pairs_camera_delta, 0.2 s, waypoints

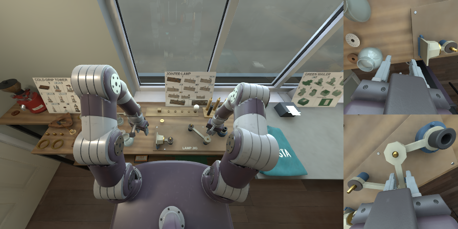R 277 127 819, -1 57 82, 88 39 -26, 28. L -189 112 743, 0 59 81, 94 28 -20, 50. Base. Head 0 54. Camera 821, 0 -58 -81

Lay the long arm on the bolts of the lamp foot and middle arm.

R: position x=+0 y=-4 z=-6 | L: position x=+0 y=+0 z=+0 | base forward=+0 left=+0 turn_left=+0.0
